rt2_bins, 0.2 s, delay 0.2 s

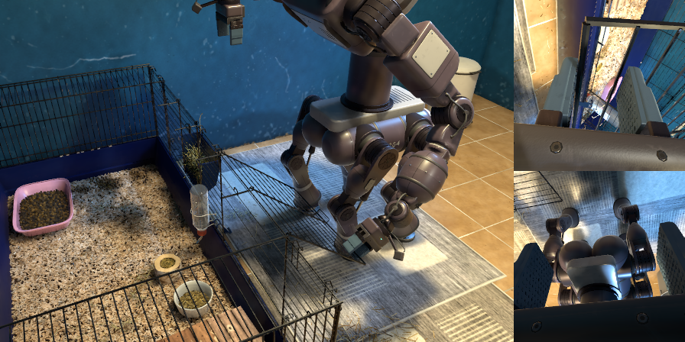R 539 -95 883, 0 0 -100, 0 -100 0, 94. L 392 463 376, 80 -9 -59, 59 0 80, 38. Camera 1097 1265 1316, -37 -76 -54, -90 43 1

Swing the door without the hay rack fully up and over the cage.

0 128 128 128 128 128 128 0 112 128 162 123 112 118 159
